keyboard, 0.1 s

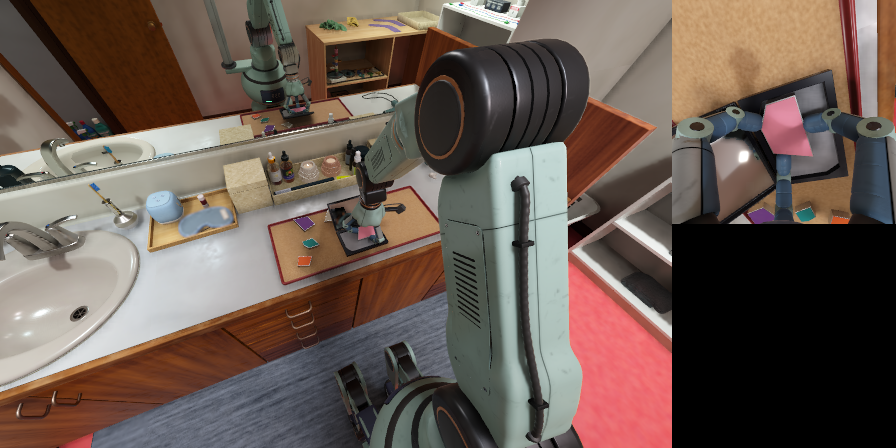R 96 624 458, 2 100 7, -48 7 -88, 48, tips 0 -33 135, 27 15 133, -27 15 133. Base. Camera 638, 0 79 62, 100 0 0

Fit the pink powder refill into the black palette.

> r1 x3 thumb 0 -1 2 index 2 0 1 middle -1 1 1
